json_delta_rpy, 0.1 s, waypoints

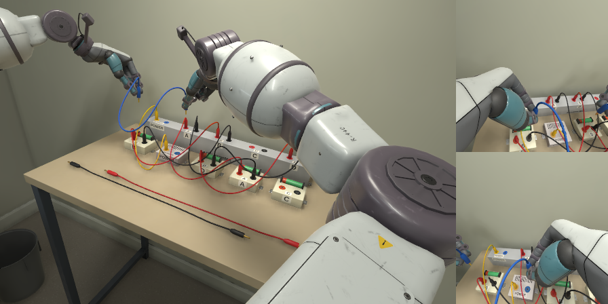R 914 70 232, 1 60 -80, 100 -8 -5, 0, tips 18 46 153, 24 70 155, 9 56 79. L 916 275 228, 1 -61 -79, -99 -9 6, 0, tips 20 -51 153, 24 -75 155, 9 -56 79. Base. Camera 260 -314 483, 82 30 -48, 40 -91 11

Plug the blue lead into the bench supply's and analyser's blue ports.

{"right": {"position": {"x": 0.2, "y": -0.4, "z": -1.3}, "rotation": {"roll": 0.1, "pitch": -0.3, "yaw": -0.2}, "thumb": {"thumb_x": 4.1, "thumb_y": 7.9, "thumb_z": -2.0}, "index": {"index_x": 1.7, "index_y": -9.0, "index_z": -3.0}, "middle": {"middle_x": 0.0, "middle_y": -0.3, "middle_z": 0.2}}, "left": {"position": {"x": -0.3, "y": -0.4, "z": -0.3}, "rotation": {"roll": 0.0, "pitch": -0.1, "yaw": 0.1}, "thumb": {"thumb_x": 3.0, "thumb_y": -10.1, "thumb_z": -3.0}, "index": {"index_x": 2.0, "index_y": 9.3, "index_z": -2.1}, "middle": {"middle_x": -0.1, "middle_y": 0.3, "middle_z": 0.2}}, "base": {"forward": 0.0, "left": 0.2, "turn_left": 0.1}}
